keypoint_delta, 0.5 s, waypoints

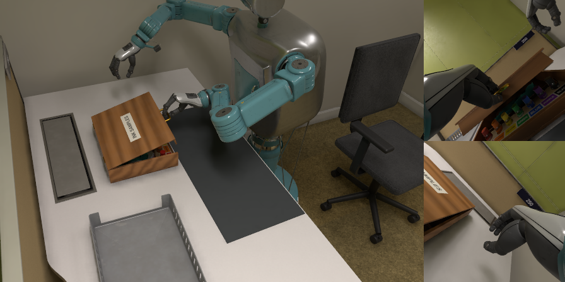R -326 787 1319, -15 98 -9, -84 -17 -51, 26, tips 15 26 124, 21 68 125, 4 67 125. L -129 828 1114, -67 70 -24, 66 71 24, 0, tips 16 -40 124, 22 -51 125, 4 -51 124. Base. Camera 955, 3 65 76, 100 -5 0

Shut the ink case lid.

R500500500504500502496498497t500500500i500500500m499500500 L505520503499499500499498500t500493498i499508497m500500500 B500500500
